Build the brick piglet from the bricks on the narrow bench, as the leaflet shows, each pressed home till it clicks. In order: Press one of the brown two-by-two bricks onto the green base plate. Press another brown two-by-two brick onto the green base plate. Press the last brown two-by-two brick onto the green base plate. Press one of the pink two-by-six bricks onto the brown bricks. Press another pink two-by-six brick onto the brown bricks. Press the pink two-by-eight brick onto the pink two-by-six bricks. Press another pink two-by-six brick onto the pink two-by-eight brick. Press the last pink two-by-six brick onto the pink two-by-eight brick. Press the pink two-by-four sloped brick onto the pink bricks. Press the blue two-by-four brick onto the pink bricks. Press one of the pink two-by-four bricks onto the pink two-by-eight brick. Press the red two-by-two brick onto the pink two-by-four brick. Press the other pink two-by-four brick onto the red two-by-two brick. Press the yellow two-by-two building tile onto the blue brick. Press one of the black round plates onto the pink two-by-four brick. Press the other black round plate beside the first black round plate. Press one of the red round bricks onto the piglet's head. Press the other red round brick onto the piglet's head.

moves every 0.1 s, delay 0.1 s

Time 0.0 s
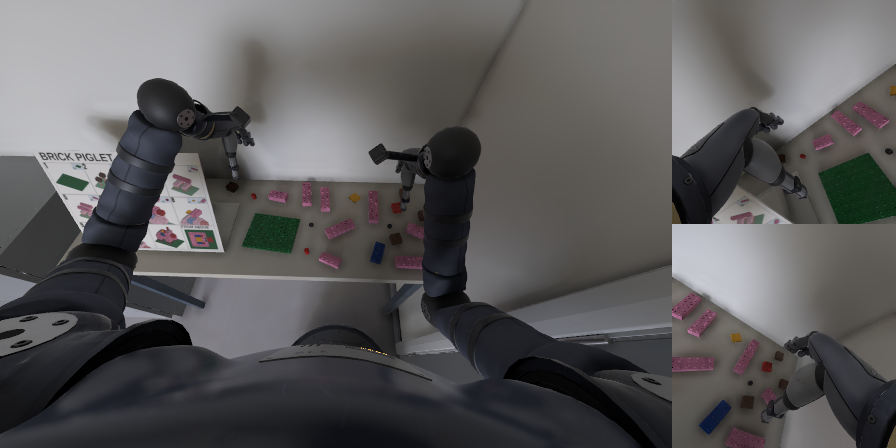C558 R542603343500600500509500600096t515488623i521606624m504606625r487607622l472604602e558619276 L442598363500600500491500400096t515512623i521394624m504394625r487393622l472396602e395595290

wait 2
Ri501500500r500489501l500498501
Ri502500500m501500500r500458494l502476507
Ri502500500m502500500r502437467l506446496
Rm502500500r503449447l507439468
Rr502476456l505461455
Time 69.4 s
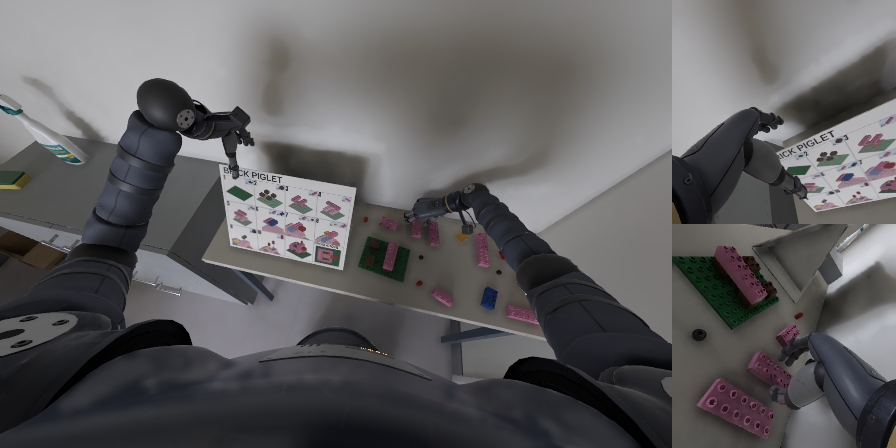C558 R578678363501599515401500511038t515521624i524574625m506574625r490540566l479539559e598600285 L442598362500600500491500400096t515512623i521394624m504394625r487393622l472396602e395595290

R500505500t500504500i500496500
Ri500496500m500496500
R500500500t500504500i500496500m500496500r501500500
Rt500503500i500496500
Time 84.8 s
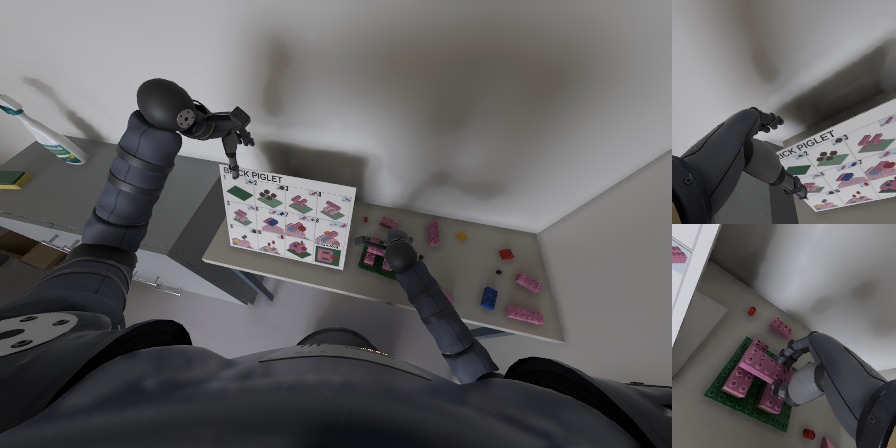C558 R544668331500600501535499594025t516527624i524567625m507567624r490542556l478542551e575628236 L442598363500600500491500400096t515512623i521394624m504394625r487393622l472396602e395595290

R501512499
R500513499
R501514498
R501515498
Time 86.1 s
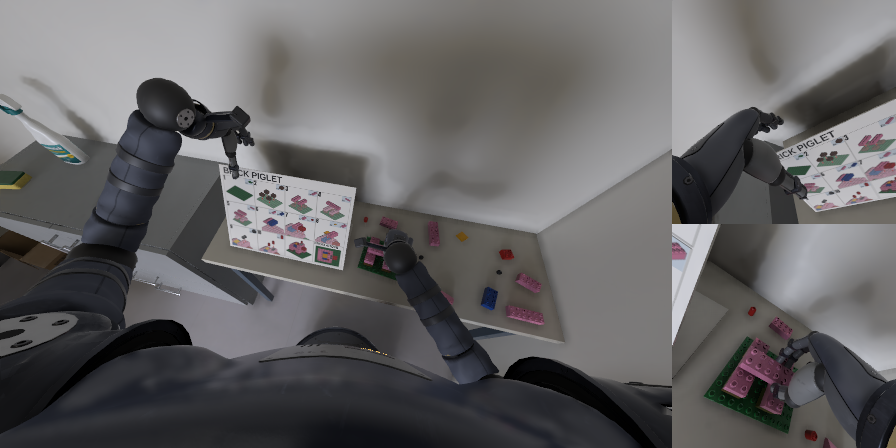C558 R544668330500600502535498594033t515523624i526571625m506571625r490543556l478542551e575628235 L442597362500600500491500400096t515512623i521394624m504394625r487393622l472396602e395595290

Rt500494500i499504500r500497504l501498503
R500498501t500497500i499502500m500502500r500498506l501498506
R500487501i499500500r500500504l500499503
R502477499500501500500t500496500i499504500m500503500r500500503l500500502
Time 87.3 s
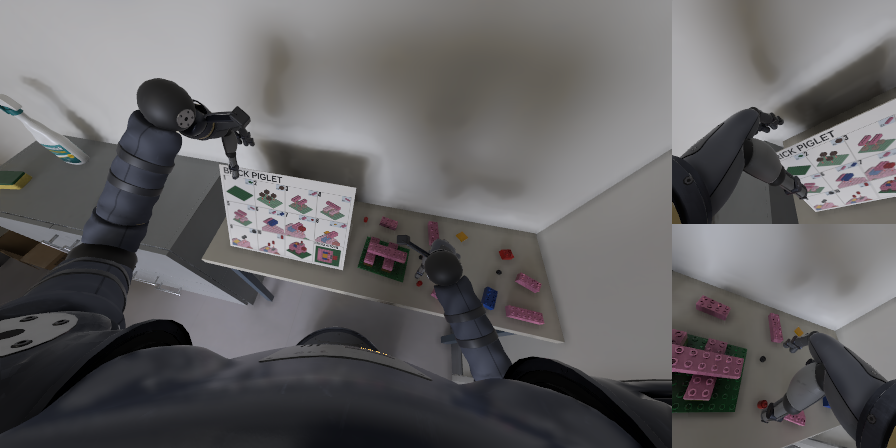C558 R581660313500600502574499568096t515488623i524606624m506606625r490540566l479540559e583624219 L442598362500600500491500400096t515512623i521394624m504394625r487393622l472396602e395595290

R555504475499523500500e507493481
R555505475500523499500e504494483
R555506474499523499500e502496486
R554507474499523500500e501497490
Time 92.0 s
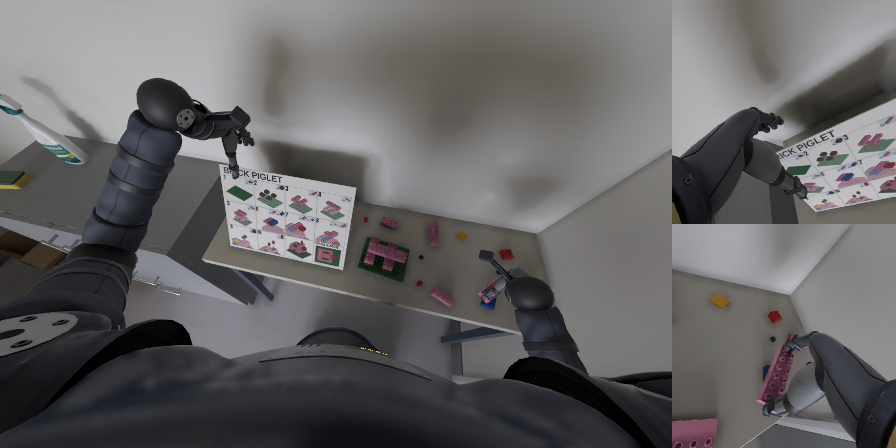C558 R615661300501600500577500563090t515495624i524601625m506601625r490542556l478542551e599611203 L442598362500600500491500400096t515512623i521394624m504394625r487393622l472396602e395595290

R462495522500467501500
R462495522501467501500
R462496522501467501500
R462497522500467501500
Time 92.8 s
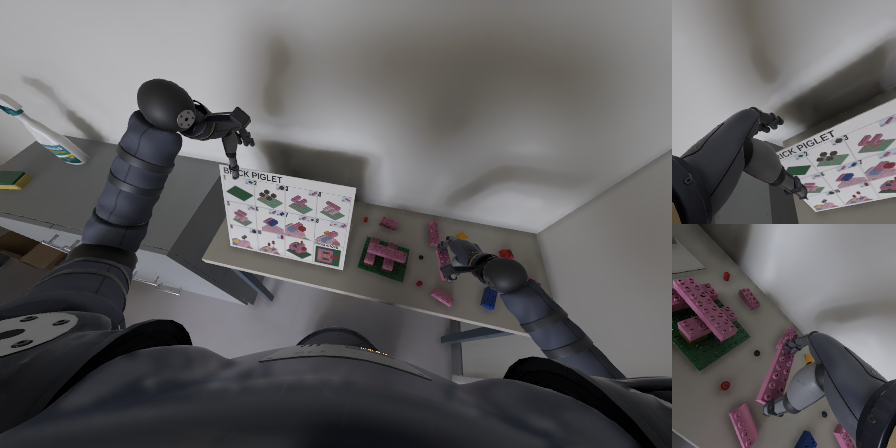C558 R581659318501600500491500600090t515495624i524601625m506601625r490542556l478542551e618603224 L442598362500600500491500400096t515512623i521394624m504394625r487393622l472396602e395595290

R463499523501467501500
R462499523501468501500
R462500523500468501500
R461501523500467501500
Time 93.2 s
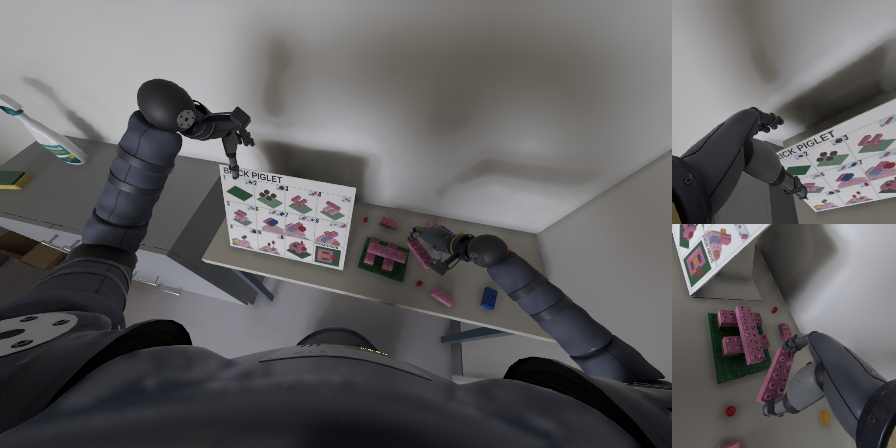C558 R564659327500600500445500584090t515495624i524601625m506601625r490542556l478542551e619603242 L442598362500600500491500400096t515512623i521394624m504394625r487393622l472396602e395595290

R463501522500468500500
R466502520500470500500
R471502517500474501500
R477502513501480501500
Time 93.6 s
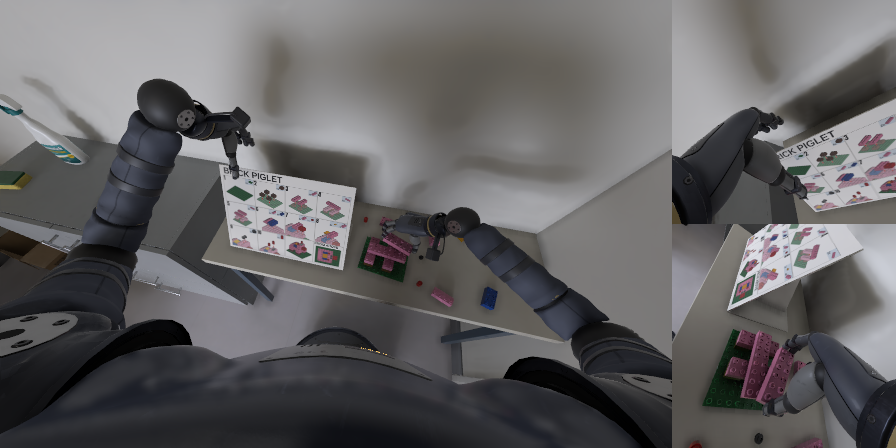C558 R549660336501600500414501550090t515495624i524601625m506601625r490542556l478542551e611605261 L442598362500600500491500400096t515512623i521394624m504394625r487393622l472396602e395595289

R484502509501486500500
R492501505500492500500
hold
R500499500
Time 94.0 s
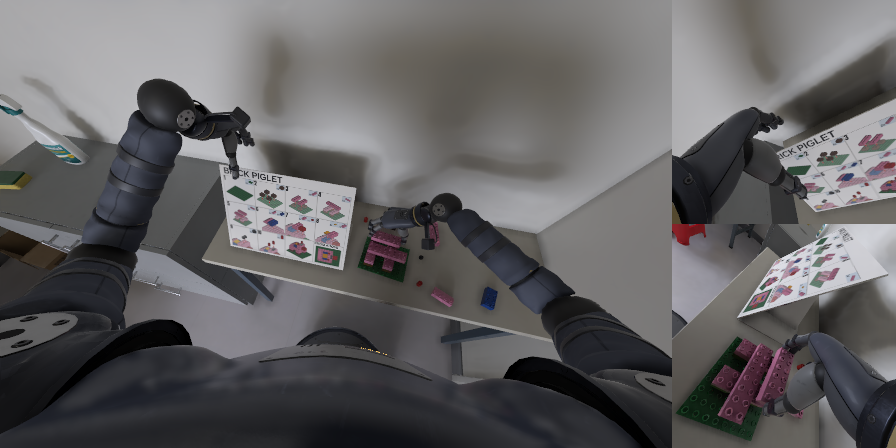C558 R544660339500600500406500534090t515495624i524601625m506601625r490542556l478542551e608605267 L442598362500600500491500400096t515512623i521394624m504394625r487393622l472396602e395595290

hold
hold
R500508500
R500515500
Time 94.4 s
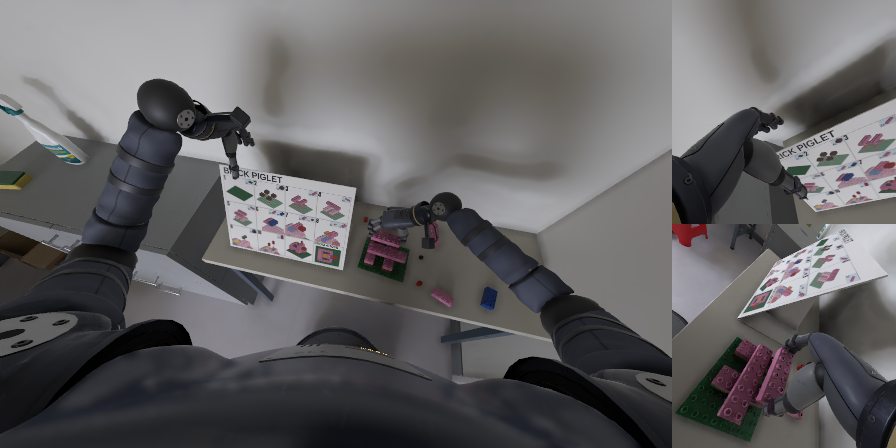C558 R543661339500600500406500534090t515495624i524601625m506601625r490542556l478542551e607606267 L442598362500600500491500400096t515512623i521394624m504394625r487393622l472396602e395595290

R500515499
R499510499
R499506499
R500504499
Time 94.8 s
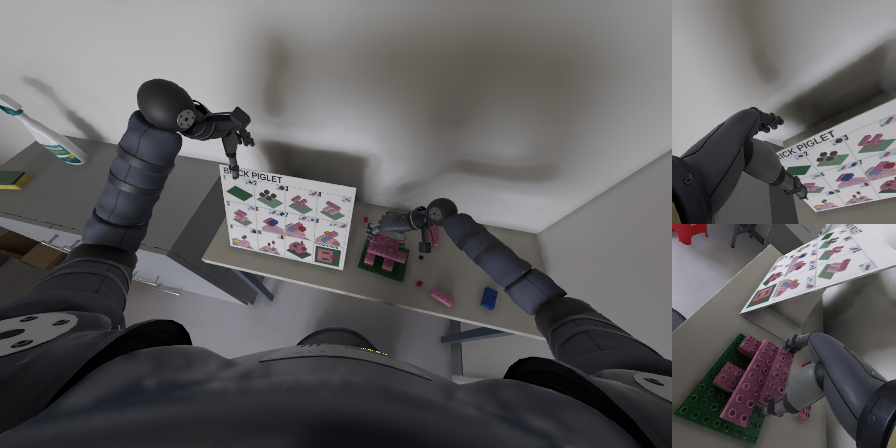C558 R543666339500600500406500534090t515495624i524601625m506601625r490542556l478542551e606607266 L442598362500600500491500400096t515512623i521394624m504394625r487393622l472396602e395595290

R500503500
R500503500
hold
hold
R500502500t502533500i499482502m499485500r500501500
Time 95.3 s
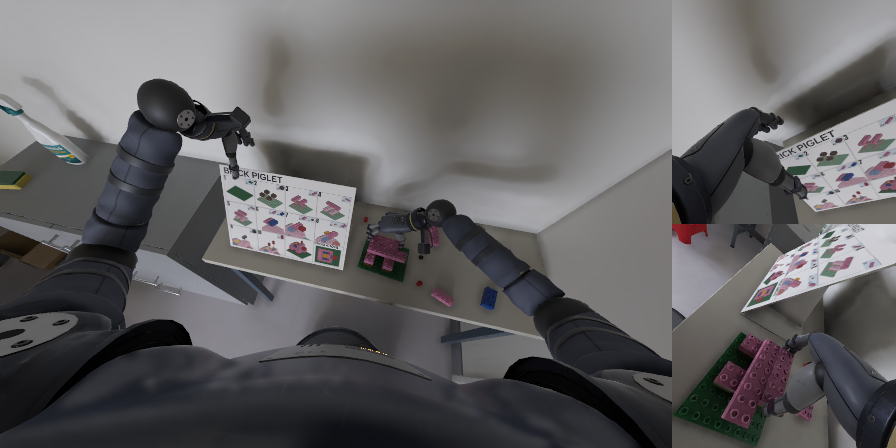C558 R543667339500600500406500534089t515495624i524600625m506600625r490542556l478542551e606608266 L442598362500600500491500400096t515512623i521394624m504394625r487393622l472396602e395595290

R500503501t503550495i498474502m499476499
R500505501t503551494i498473502
R501508500t503551494
R501510499500501500500t503551494m500476499
R501512499
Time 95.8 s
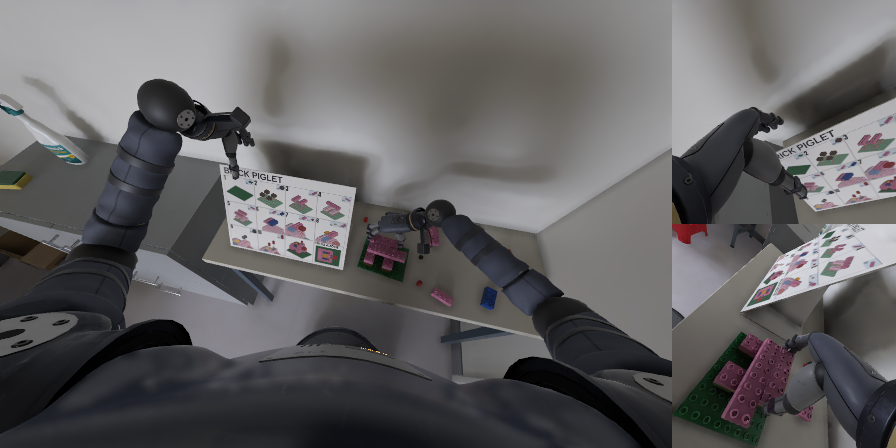C558 R543668340500600501406500535089t515496624i524600625m506600625r490543556l478542551e605608267 L442598363500600500491500400096t515512623i521394624m504394625r487393622l472396602e395595290

R501515499
R501515498
R501514498
hold
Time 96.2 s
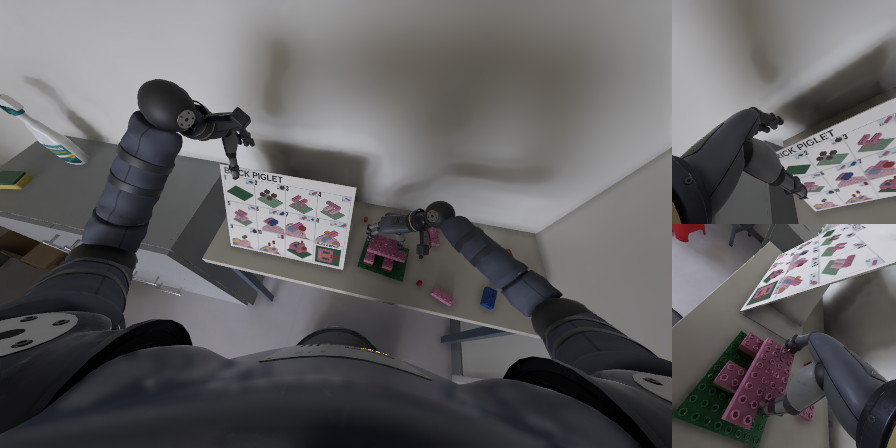C558 R543668340500600501406500535089t515495624i524599625m507600625r490543556l478542551e605608267 L442598363500600500491500400096t515512623i521394624m504394625r487393622l472396602e395595291

hold
R501507499500500500500t501527501i499487502m500488500
R500501500t499500500i500500501m500499500
R500500500t500498500i500501500m500501500
Rt500497500i500502500m500503500
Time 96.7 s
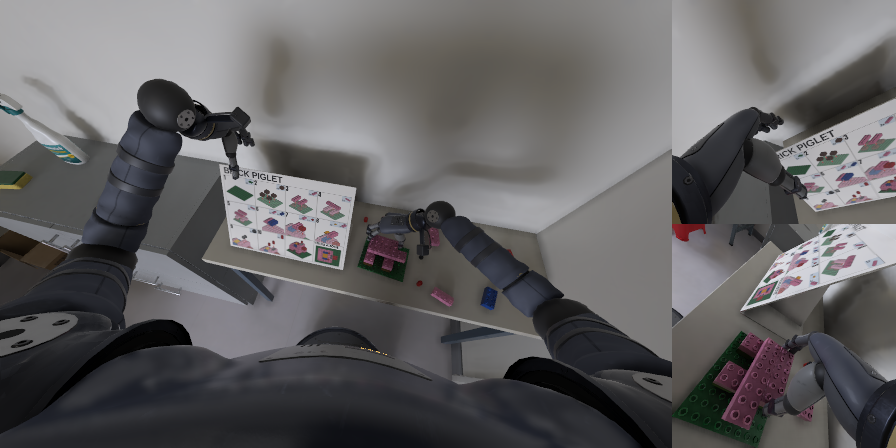C558 R543668339500600501406500535093t515493624i524601625m506601625r490543556l478542551e605608265 L442598362500600500491500400096t515512623i521394624m504394625r487393622l472396602e395595289

Rt500498500i500503499m500504500
Rt500496499i500505499m500505500r500499502l500499501
Rr500498504l500499504
R500498501r500499503l500499503
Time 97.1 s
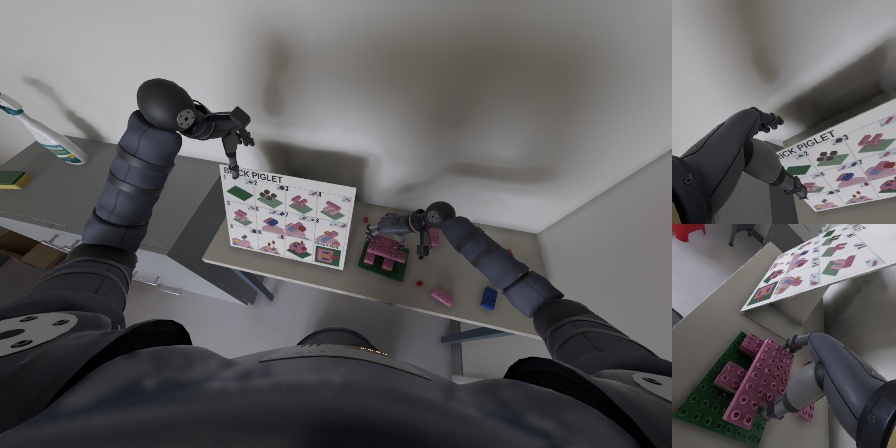C558 R543668339500600501406500535096t515489623i524606624m507606625r490542558l478541553e605608265 L442598362500600500491500400096t515512623i521394624m504394625r487393622l472396602e395595290

R500488500r500499506l501498503
R502477501500501500500i500499500r500499505l501499504
R511478503500506500500l501499504
R521486506500512500500r500500502
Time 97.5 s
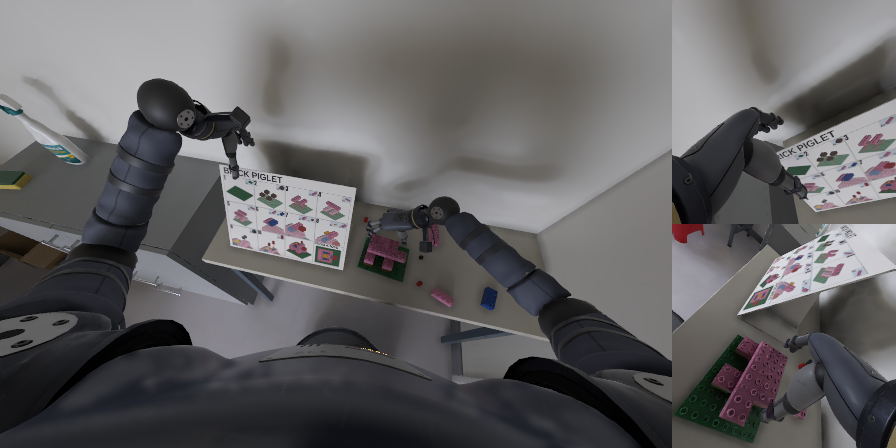C558 R546660340500600501409500540096t515488623i524605624m507607625r490540564l479539558e608606265 L442598362500600500491500400096t515512623i521394624m504394625r487393622l472396602e395595290

R530494508500518500500r500500502l500500502
R535499510500523501500
R539503512500528501500
R542505512500532500500
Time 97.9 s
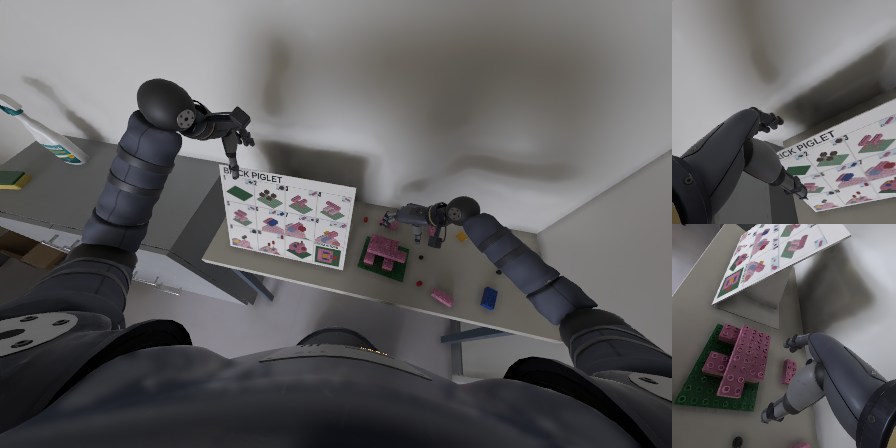C558 R559660344500600501425499566096t515488623i524606624m507607625r490540566l479539560e613604259 L442598362500600500491500400096t515512623i521394624m504394625r487393622l472396602e395595290

R542507512500534500500
R542509512500534500500
R542512513499533500500
R540514513500533500500
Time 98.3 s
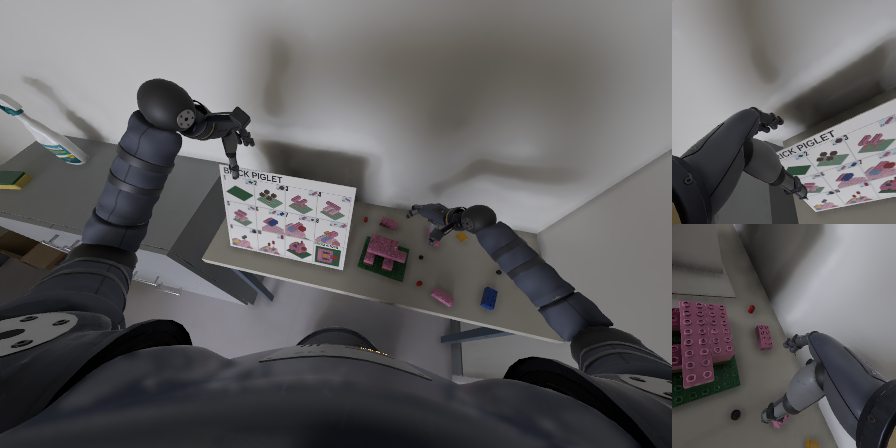C558 R578664350499600500466499594096t515488623i524606624m507607625r490540566l479539560e614606253 L442598362500600500491500400096t515512623i521394624m504394625r487393622l472396602e395595290

R535515511500531499500
R530515508500528499500
R523514507500522499500
R516513505499516500500
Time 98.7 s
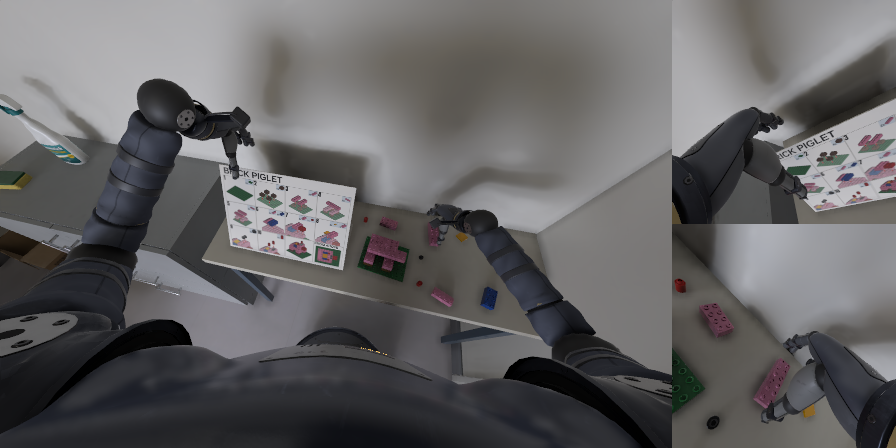C558 R591670353500600500506500600096t515488623i524606624m507607625r490540566l479539560e608611251 L442598362500600500491500400096t515512623i521394624m504394625r487393622l472396602e395595290

R508508503500509500500
R503502501
hold
hold
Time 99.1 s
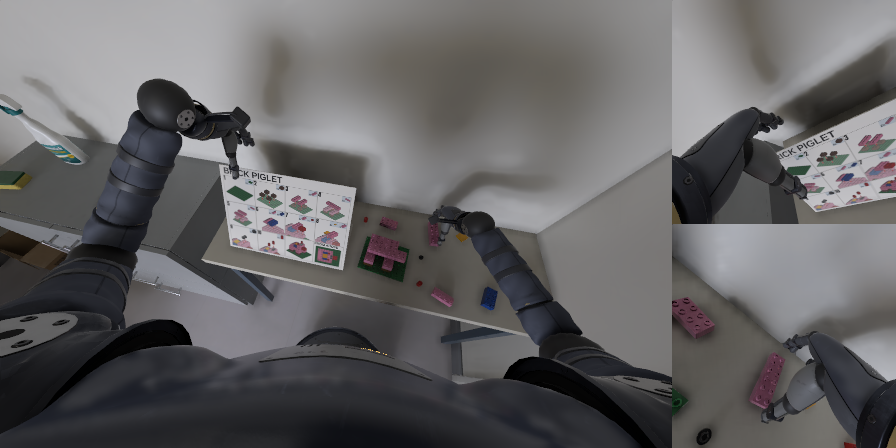C558 R593672354499600501515500599096t515488623i524606624m507607625r490540566l479539560e606613251 L442598362500600500491500400096t515512623i521394624m504394625r487393622l472396602e395595290

hold
hold
R499503500
R498507501499500499500
R499511501
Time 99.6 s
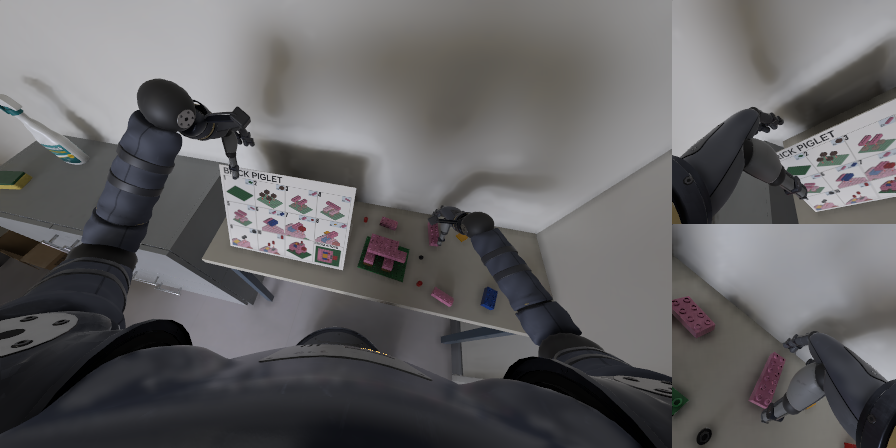C558 R593674354501600500514500599096t515488623i524606624m507607625r490540566l479539560e605613252 L442598362500600500491500400096t515512623i521394624m504394625r487393622l472396602e395595290

R500513500m500499500
R500513499
R500512499t500510501i500492501m500495500
R500508500t500511501i500490501m500494500
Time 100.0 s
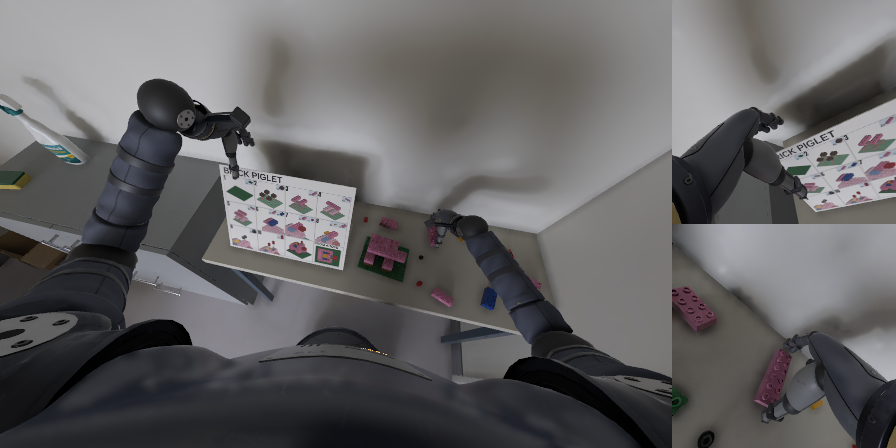C558 R593678354500600500514500599096t515490623i524604624m506605625r490540566l479539560e603615252 L442598362500600500491500400096t515512623i521394624m504394625r487393622l472396602e395595290

R500504500t500510501i500492501m500494500
R500502500t500503501i500498501m500494500
Rt500510502i499493502m500496501r500500499l500500499
Rt501517502i499489502m500494501r500500497l500500497
Rt501524502i499487502m500492501l501500497
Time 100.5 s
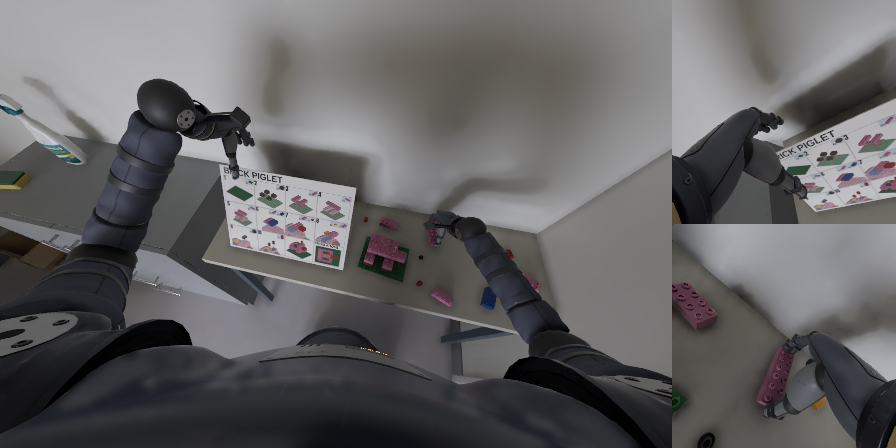C558 R593679354501600500514500599090t515494624i524600625m506601625r490540564l478539558e603615253 L442598362500600500491500400096t515512623i521394624m504394625r487393622l472396602e395595290

Rr500500497
Rr500500497l501501497
R500500500m500491500
R500493500r500500497
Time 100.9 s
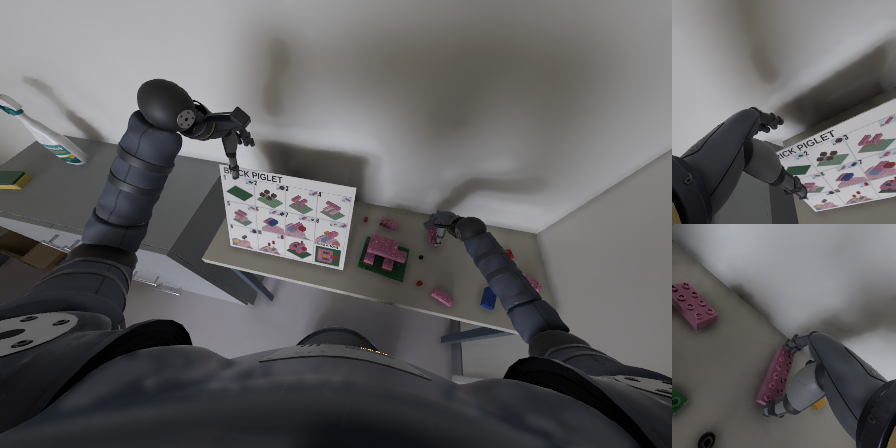C558 R593679354501600499514501599090t514495624i524600625m506601625r490540561l479540555e603615253 L442598362500600500491500400096t515512623i521394624m504394625r487393622l472396602e395595290

R499484499500499500500r500500497l500500498
R494475496500494500500
R485471492500488500500r500501497l500500498
R475472486500482500500
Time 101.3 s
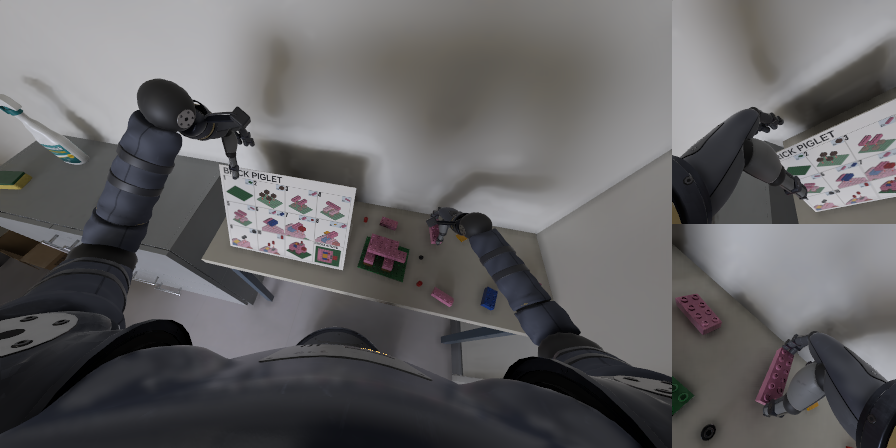C558 R590670353501600500506500600090t515495624i524600625m506600625r491540558l479540553e607612251 L442598362500600500491500400096t515512623i521394624m504394625r487393622l472396602e395595290

R466476481500477500500
R459481477500472500500r499501499l500501499
R454485475499468501500
R452488473499466501500
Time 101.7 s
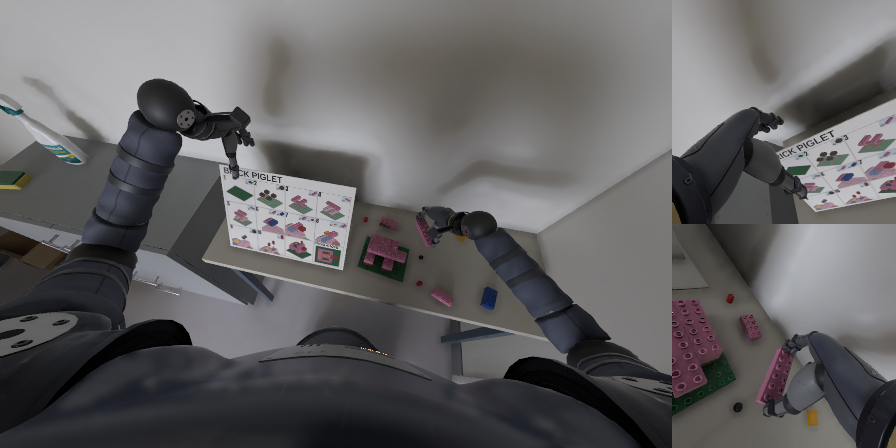C558 R571660342501600500461501592090t515495624i524600625m507600625r490542556l478541551e614607248 L442598362500600500491500400096t515512623i521394624m504394625r487393622l472396602e395595290

R451492473500465501500r500502499l500501499
R451496473500465501500
R451498473499466501500
R455500476499469501500
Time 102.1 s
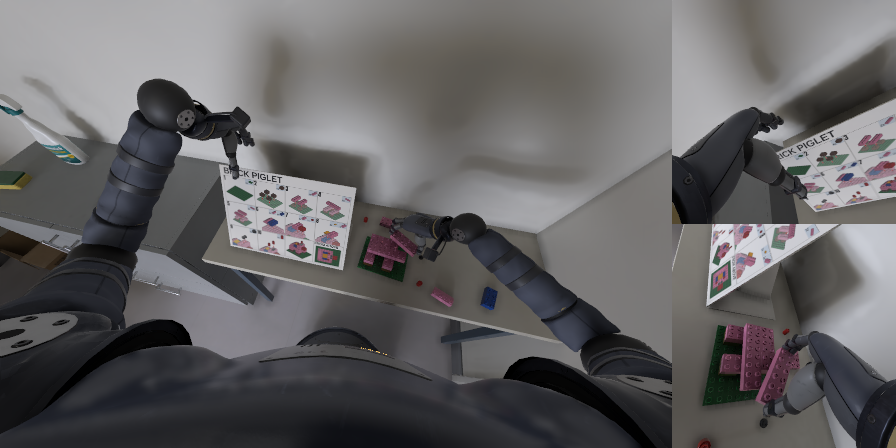C558 R552659332501600500425501566090t515495624i524600625m507600625r490543556l478542551e616604252 L442598362500600500491500400096t515512623i521394624m504394625r487393622l472396602e395595290

R461503480500472501500
R469505483500477501500
R477505487500483501500
R487503493499491500500
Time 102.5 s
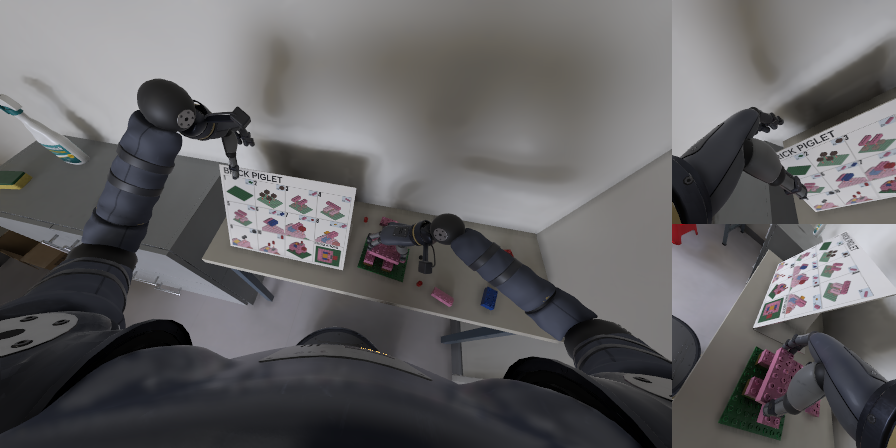C558 R539660324500600500407500536090t515495624i524600625m507600625r490543556l478542551e612606257 L442598362500600500491500400096t515512623i521394624m504394625r487393622l472396602e395595290

hold
hold
hold
hold
R500507500
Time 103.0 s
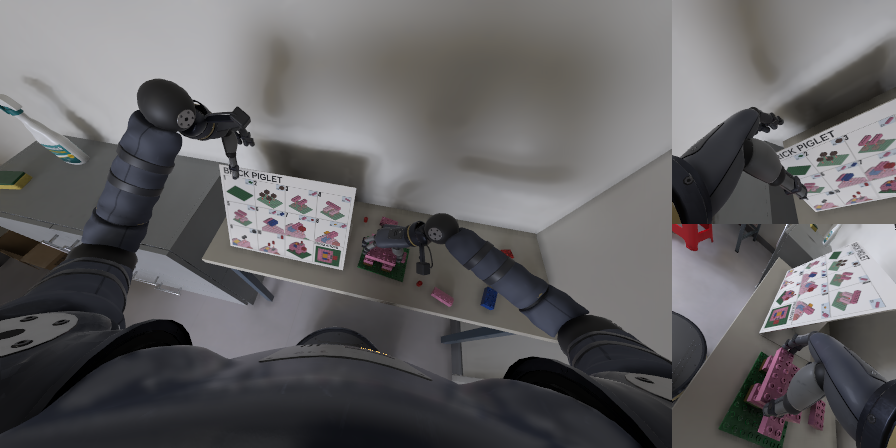C558 R538661324501600500406501534090t515495624i524600625m507600625r490543556l478542551e612606258 L442598362500600500491500400096t515512623i521394624m504394625r487393622l472396602e395595290

R499514501
R499514502
R501510502
R501506501
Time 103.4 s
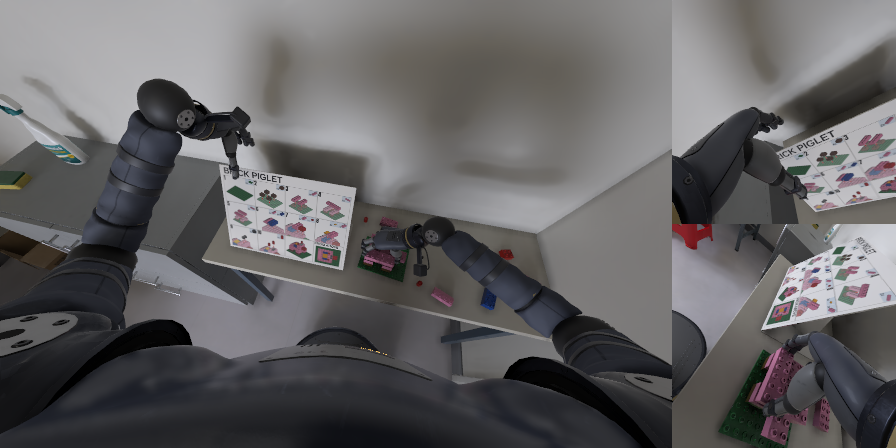C558 R538666324501600499406501534090t515495624i524600625m507600625r490543556l478542551e610607258 L442598362500600500491500400096t515512623i521394624m504394625r487393622l472396602e395595289

R500504500
R499503500
R500503500
R500503500
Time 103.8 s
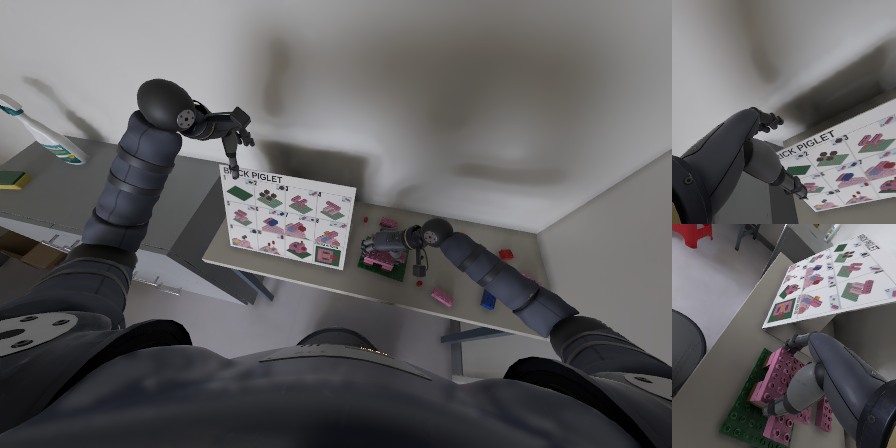C558 R538667325501600500406501534090t515495624i524600625m507600625r490543556l478542551e610608258 L442598362500600500491500400096t515512623i521394624m504394625r487393622l472396602e395595290

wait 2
Rt502535500i499482502m499485501r500500501l500500501
Rt503551494i499473501m499477499
R500505500t503553493i499472501m499476499
R500508499
R500511499r500500499
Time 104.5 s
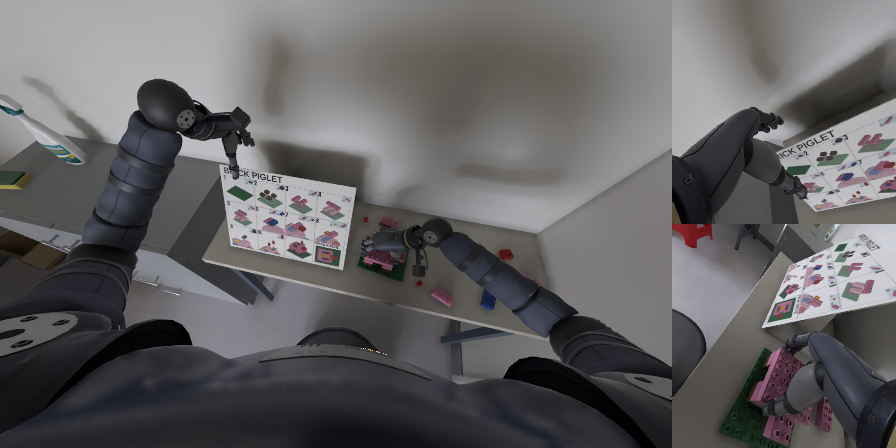C558 R538667325501600500406501534089t515495624i524599625m506599625r490543557l478542551e609608258 L442598363500600500491500400096t515512623i521394624m504394625r487393622l472396602e395595290

R500513498i498473501
R501514498
R501514498
hold
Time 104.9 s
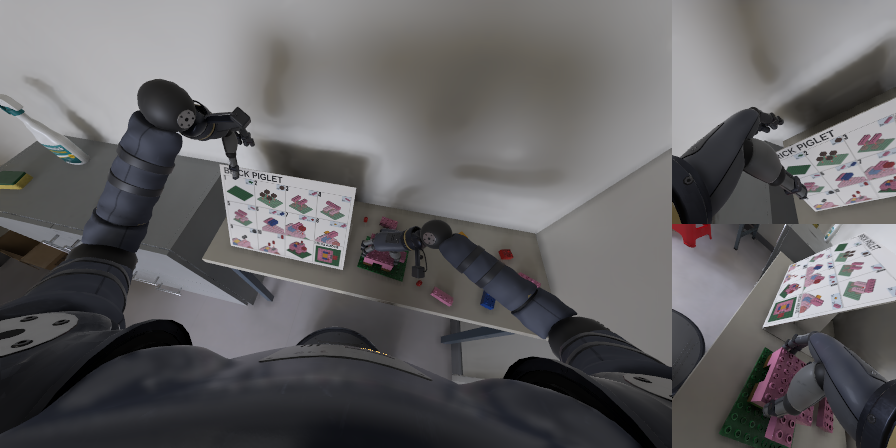C558 R538669325500600501406500534089t514495624i524599625m506599625r490543556l478542551e609608259 L442598363500600500491500400096t515512623i521394624m504394625r487393622l472396602e395595290

R501514498
R501514498499500500500
hold
R501513498t502541499i499480502m500482500
R501507499t501514501i500493501m500494500
R500501500500500500500t500499500i500501500m500501500
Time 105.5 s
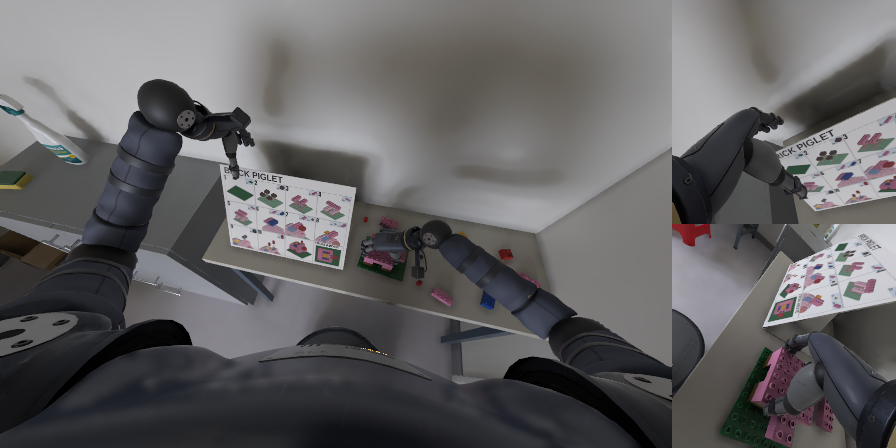C558 R538668325501600501406500535089t514495624i524599625m506599625r490543556l478542551e609608258 L442598363500600500491500400096t515512623i521394624m504394625r487393622l472396602e395595290

R500500500t500498500i500502500m500502500
Rt500497500i500503500m500503500
Rt500497500i500504500m500504500
Rt501496499i500505499m500505500r500498503l501498503
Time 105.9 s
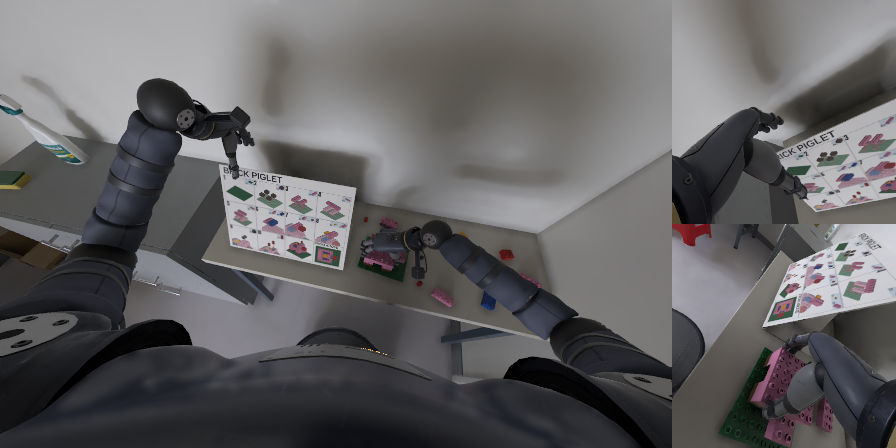C558 R537668324501600501406500535096t514491624i524603625m506602625r490543556l478542551e609608257 L442598362500600500491500400096t515512623i521394624m504394625r487393622l472396602e395595290

Rm500503500r500498506l500499503
R500498500i499500500r500499504l500499504
R500488500i500501500r500500502
R500478500r500500502
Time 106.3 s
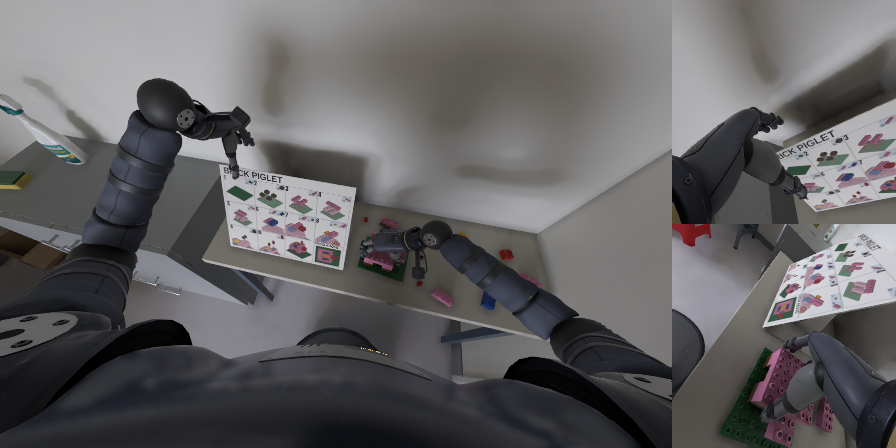C558 R537667324501600501406500535096t515488623i523605625m506606625r490541561l478540555e610608257 L442598362500600500491500400096t515512623i521394624m504394625r487393622l472396602e395595290

R500483500l500500502
R500494500r500500502
Rr500500502
Rr500500502l501500501
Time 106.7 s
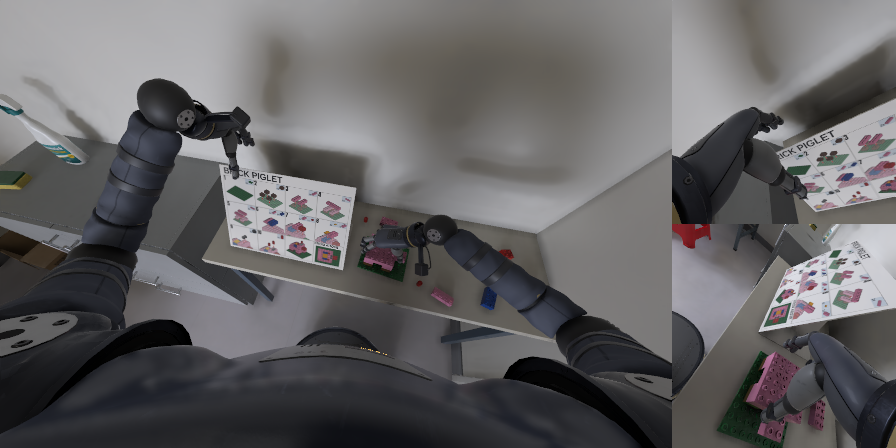C558 R537662324501600501406500535096t515488623i524606624m506606625r490541563l478540557e611606258 L442598362500600500491500400096t515512623i521394624m504394625r487393622l472396602e395595290

R500500500r500500502l501500501
Re497504497
Rr500499501l500499501e489513491
Rr500499501e481521485
